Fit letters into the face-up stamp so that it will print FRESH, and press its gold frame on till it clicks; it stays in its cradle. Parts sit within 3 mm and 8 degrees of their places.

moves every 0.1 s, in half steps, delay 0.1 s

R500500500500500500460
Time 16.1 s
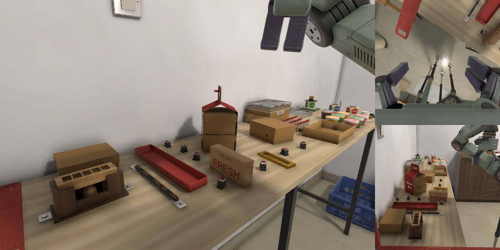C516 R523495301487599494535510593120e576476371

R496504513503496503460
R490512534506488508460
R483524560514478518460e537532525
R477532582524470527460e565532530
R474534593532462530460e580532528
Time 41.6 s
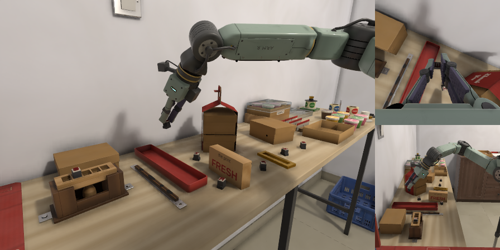C516 R481534396454579540540479589014e599490380

R435482405511434491500
R435492405508432491500
R435500408502434491500
R435504411496434496500
R432508408489432500500
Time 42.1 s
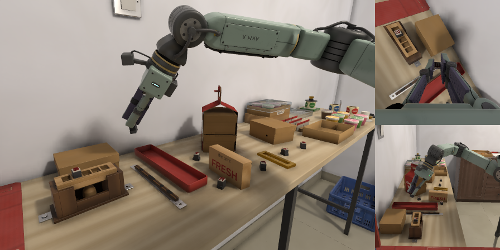C516 R465532373444582514484473595014e589492380

R435514411483438504500
R438522416480446507500
R453532436482458508500
R473542462488472508500
R488542484493486505500
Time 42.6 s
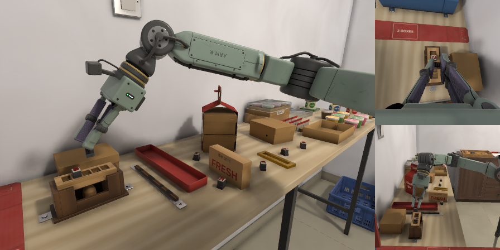C516 R449539352443577472440484578014e571512380

R497536494
R500520500
hold
hold
hold
hold
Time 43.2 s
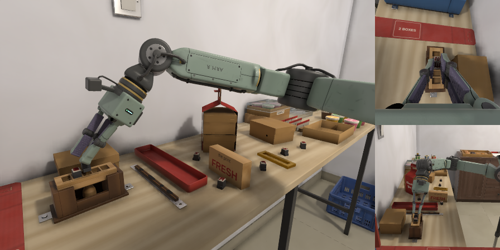C516 R448544351444577470438485577014e571515381

R500504500
R499508501501500501500
R499510501
R500508500
R500504500
R500502500
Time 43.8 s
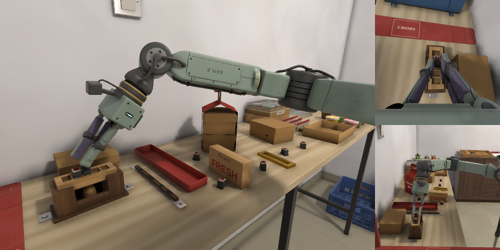C516 R448546351443577470438484577014e571516381

R500504500
R500506500
R500506500
R500508500
R500508500
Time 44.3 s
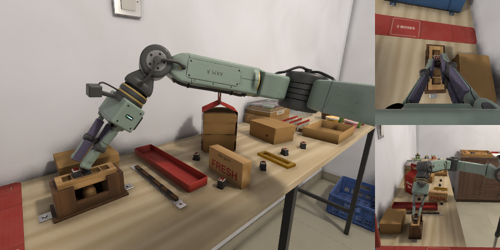C516 R448547351443577470438484577014e571517381

hold
hold
R500502500500500500510
hold
hold
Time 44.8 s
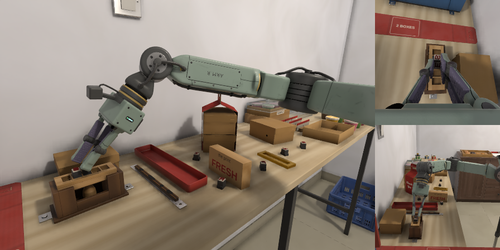C516 R448548351443577471438484577016e571517381

hold
R500494500500500500504
R500476500
R503458503501500499500
R518456513510498498500
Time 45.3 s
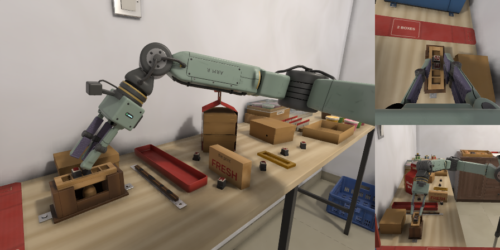C516 R448545351443577470438484577029e571516381

R534462528520498499500
R562476551535500497500
R585494567546498494500
R594508575552496491500
R596518579552492488500
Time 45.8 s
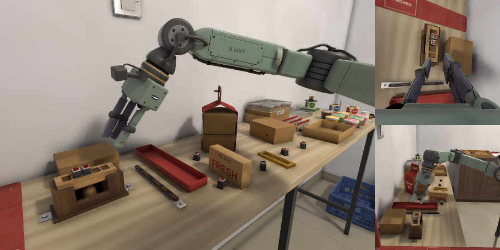C516 R464538364446584494436464568029e582504382

R591520578542488484500
R594520581532486477500
R593520582518482468500
R587524580505480462500
R583532578495482455500
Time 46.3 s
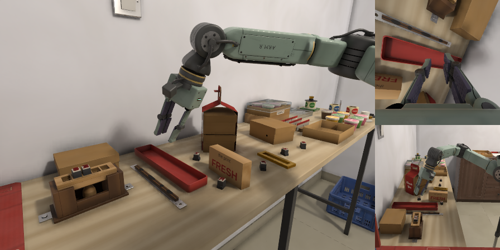C516 R492544388467593514418465544029e602496381

R575538575487484452500
R559546560484486458500
R541550541486490468500
R521546522491494481500
R506538508497496489500
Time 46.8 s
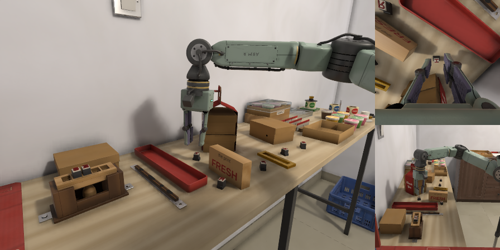C516 R507556402498600500407498536029e596499382

R501522501
hold
hold
R499502499
R494516495501498501500
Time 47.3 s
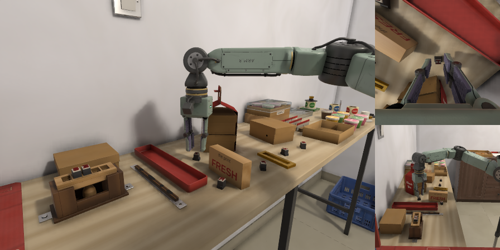C516 R507559402501600500407501536029e595500383

R493530490500494503500
R495530493
R499522499
R500512500
hold
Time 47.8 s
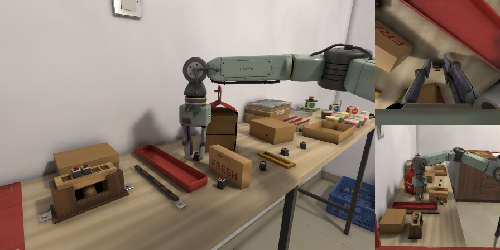C516 R506565400499600500406499533029e595503383

hold
R500500500500500500471
hold
hold
hold
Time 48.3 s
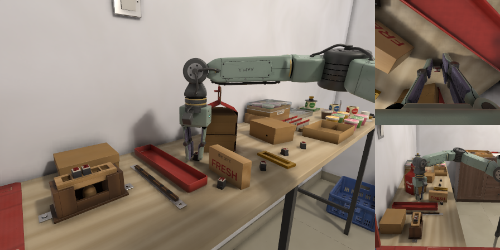C516 R506566400499600500406499533018e595503383

hold
hold
hold
hold
hold
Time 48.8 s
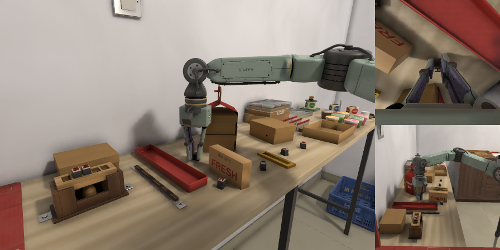C516 R506566400499600500406499533015e595503383

hold
R500476500
R497448497503502503500
R488426486512506511500
R475418471521510519500e522460491
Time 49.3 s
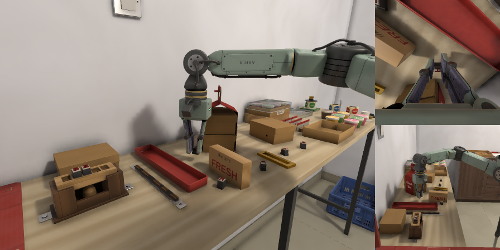C516 R505556399495600504407494535015e597498382

R453428451525514529500
R429442432524516536500
R416458423519518539500
R409472416510518539500
R404482415497518533500
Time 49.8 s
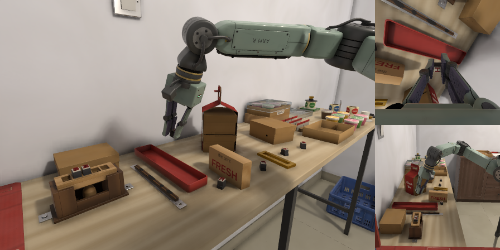C516 R486541381468591526421459545015e595490380

R404490418488520522500
R403496419479520508500
R402496421474518495500
R402494424474518481500
R402494426473518473500
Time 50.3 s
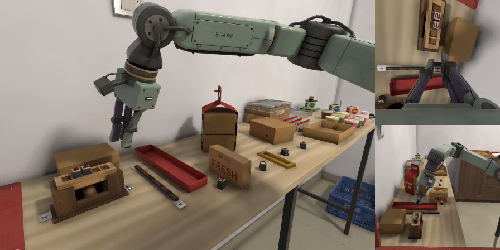C516 R461539361467593516432464564015e572490376

R412496433479516470500
R421496438483512468500
R434506448487510472500
R452522461492508479500
R469534477495504487500
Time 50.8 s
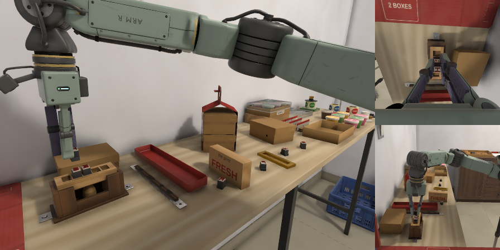C516 R439541344498600501436498577015e529494348

R485538492498502496500
R497530500
R501512501
hold
hold
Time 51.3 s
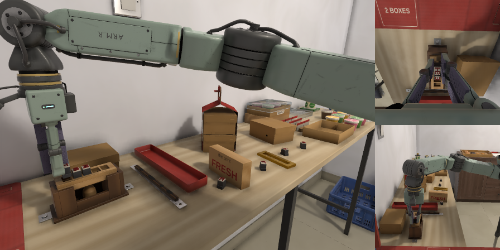C516 R437546343499600500436500577015e527498347

R499502501
R499508501
R499510499503500500500
R500508500
R500504500
R501504501
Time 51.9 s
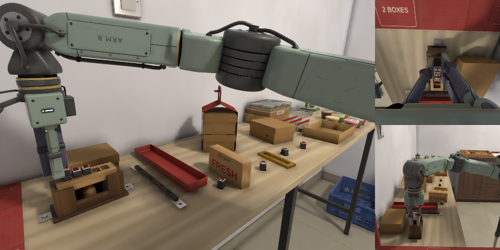C516 R437548343499600501436499577015e527498347

hold
R500506500
R500508500
R500512500
R500508500
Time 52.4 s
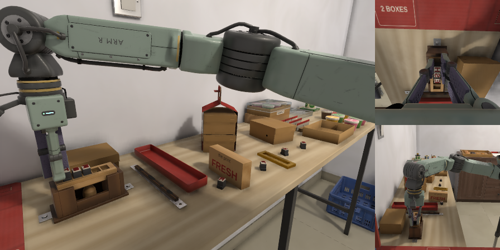C516 R437549343499600501436499577015e527499347

hold
hold
R499502501500500500510
R499502501500500500508
hold
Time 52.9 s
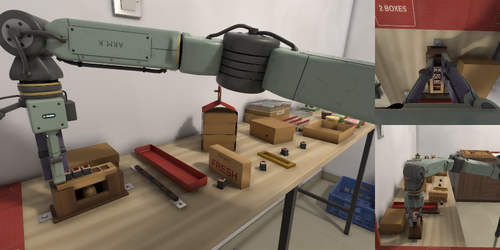C516 R437550343499600501436499577022e527499347

hold
R501492499
R503474500
R509456502500496503500
R524452506503488508500
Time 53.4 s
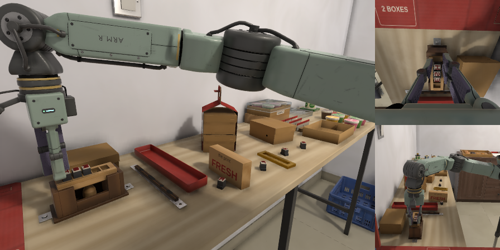C516 R437547343499600501436499577023e527498347

R547462511508478515500
R567476515514468521500
R580490516517464523500
R587500517519458523500e622488580
R593506520526450521500e629494569
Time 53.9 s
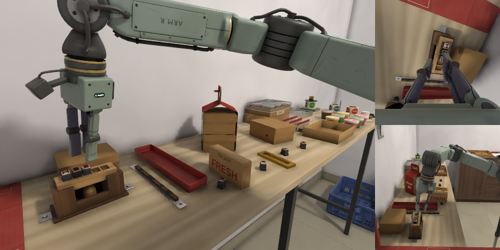C516 R453540346480597511420478556023e548490364

R600510521532444516500
R599510520533442506500
R596512520531442496500
R594512521529442486500e583516522
R592510521526444475500e563530520
